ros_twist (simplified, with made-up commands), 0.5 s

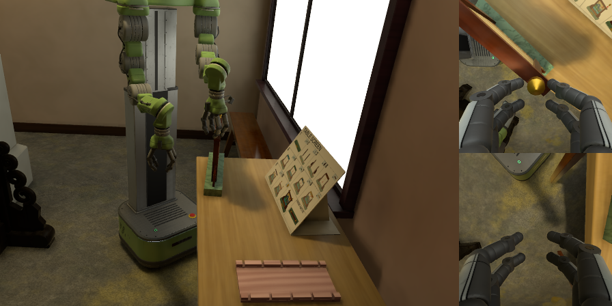R 463 -277 100, 0 0 -100, 68 73 0, 35, tips 18 -25 146, 18 25 147, -18 25 146, -18 -25 146. L 586 -109 268, -1 2 -100, 100 1 -1, 34, tips 18 25 146, 18 -25 147, -18 -25 146, -18 24 147. Base. Camera 1656 -987 842, -67 61 -43, 64 76 8

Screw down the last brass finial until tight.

right_twist: {linear: {x: 0.000, y: 0.000, z: 0.000}, angular: {x: 0.00, y: 0.00, z: 0.00}}
right_gripper: {position: 0.034}
right_thumb: {thumb_x: 0.000, thumb_y: 0.000, thumb_z: 0.000}
right_index: {index_x: 0.000, index_y: 0.000, index_z: 0.000}
right_middle: {middle_x: 0.000, middle_y: 0.000, middle_z: 0.000}
right_ring: {ring_x: 0.000, ring_y: 0.000, ring_z: 0.000}
left_twist: {linear: {x: 0.018, y: 0.006, z: 0.000}, angular: {x: 0.01, y: -0.01, z: 1.18}}
left_gripper: {position: 0.034}
left_thumb: {thumb_x: 0.000, thumb_y: 0.000, thumb_z: 0.000}
left_index: {index_x: 0.000, index_y: 0.000, index_z: 0.000}
left_middle: {middle_x: 0.000, middle_y: 0.000, middle_z: 0.000}
left_ring: {ring_x: 0.000, ring_y: 0.000, ring_z: 0.000}
cmd_vel: {linear: {x: 0.000, y: 0.000}, angular: {z: 0.000}}
